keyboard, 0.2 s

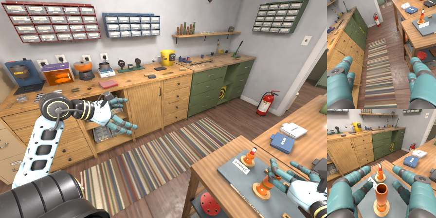R 386 399 240, 16 31 94, 99 0 -16, 42, tips 19 -29 131, 19 30 131, -19 32 132, -19 -26 131. L -145 313 409, 64 55 54, 41 35 -84, 112, tips 19 66 131, 19 -66 131, -19 -66 131, -19 66 131. Base. Camera 1446, 0 57 82, 100 0 0

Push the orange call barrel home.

R> x1 middle 0 -2 -1
